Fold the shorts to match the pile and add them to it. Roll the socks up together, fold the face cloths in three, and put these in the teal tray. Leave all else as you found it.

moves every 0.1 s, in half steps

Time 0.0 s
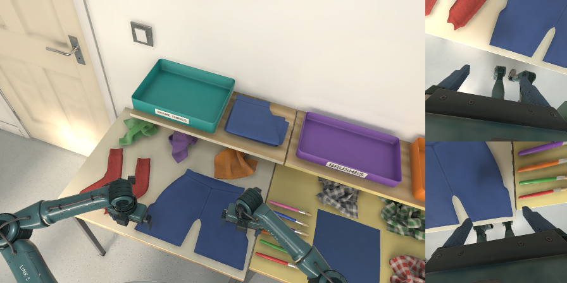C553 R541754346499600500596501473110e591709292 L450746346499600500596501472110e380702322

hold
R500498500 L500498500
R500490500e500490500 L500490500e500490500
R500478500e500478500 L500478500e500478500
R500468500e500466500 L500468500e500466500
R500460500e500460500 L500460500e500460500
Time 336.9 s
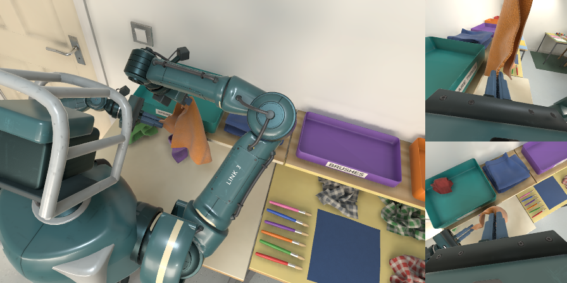C553 R494652398544582537580484442004e535603343 L471694412594529485480515403003e349680396

R501490504496470489500 L476470510511496515500
R502488506496468489500 L476470510513496515500
R503490503498468488500 L478470509513496515500
R503490503498468488500 L480470509511494515500
R502490506497468491500 L479470507511494515500e488454502
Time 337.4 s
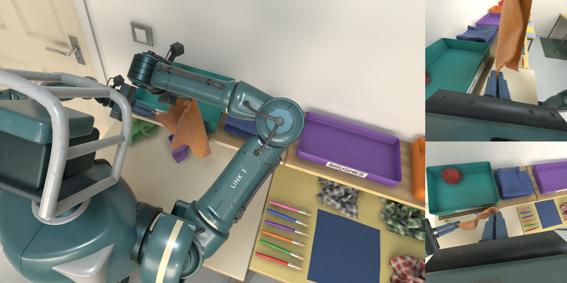C553 R494649400540579547591474467004e539603341 L465686415590544493482523404003e344668397

R501490504497470491500 L479468507513496515500e487458500
R501490504496470489500 L480468509513496515500e489464499
R501490504498468488500 L480468509511496513500e494464500
R501490504498468488500 L481466506511496515500e494468500
R504490505496470489500 L483466506513494515500
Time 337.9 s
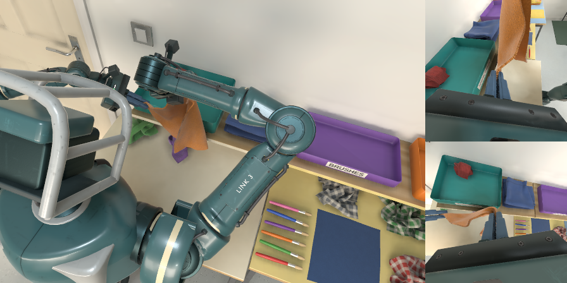C553 R495647401533577555593464495004e543605338 L460677417583555502482531407003e342658397

R504490505496470489500 L484464508513494515500
R501490504496468489500 L484464508511496515500
R501490504496468489500 L483464506511496515500
R504490505496470489500 L485464505513496515500
R502490506499468490500e518506484 L485464505513496515500
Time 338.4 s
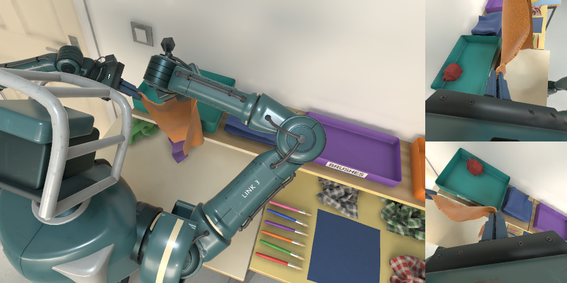C553 R495644402524576560587455522004e548607335 L456668419575565513481539410003e343650397

R501490504499468490500 L487462504511494513500
R503490503496468489500 L487462504511494513500
R503490503496470489500 L487462504513496515500
R502490506498470488500 L489462504513496515500
R502490506498468488500 L489462504511496515500
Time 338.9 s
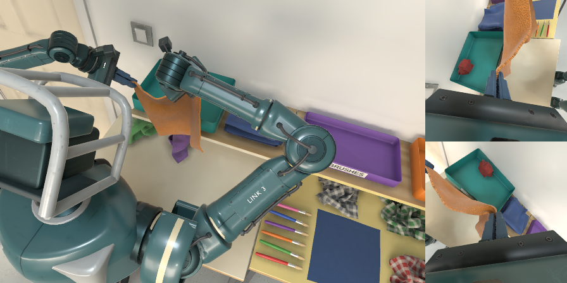C553 R496642403513576564572448547004e552610331 L452658420565572523480546414003e345643399

R501490504496468489500 L491460503511496515500
R503490503496470489500 L491460503513494515500e518460503
R503490503496470489500 L492460503513494515500
R503490503498468488500 L492458503511496515500
R504490505498468488500 L492458503511496515500
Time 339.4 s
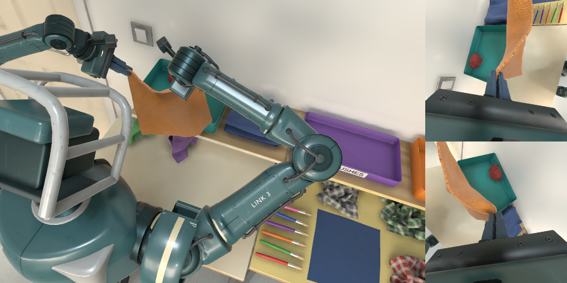C553 R497639404503577564550444566004e556613329 L450647421553577534477552418003e350633400

R502492506497470491500 L494460502513496515500
R501492504497472491500e504504494 L496464501513496513500
R501492504497474491500 L496466501510496511500
R501492504497478492500 L496472501508496510500
R501496502498484494500 L498478501507498508500
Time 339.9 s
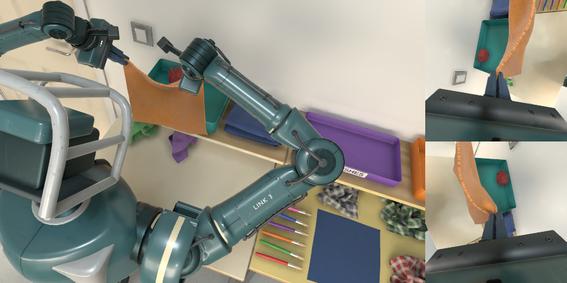C553 R497637405494579561529443577004e557615329 L449638422543579543474557422003e356626400

hold
L500496500
hold
hold
hold
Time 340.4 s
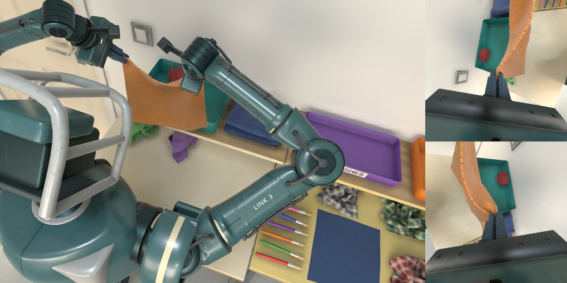C553 R497637405494579561527443577004e557615329 L449637422543579544473557423003e357624400

hold
R500498500
hold
hold
hold
